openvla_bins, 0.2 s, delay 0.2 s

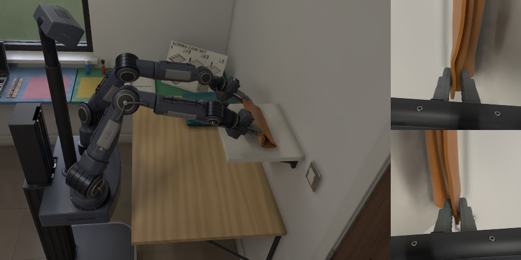R 245 7 1415, 80 31 51, 56 -69 -45, 10. L 216 -133 1578, 82 42 40, -58 63 52, 15. Base. Camera 2172, 9 -76 -64

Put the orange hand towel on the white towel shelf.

117 136 133 126 124 132 13 117 136 133 127 124 133 17 128 128 128
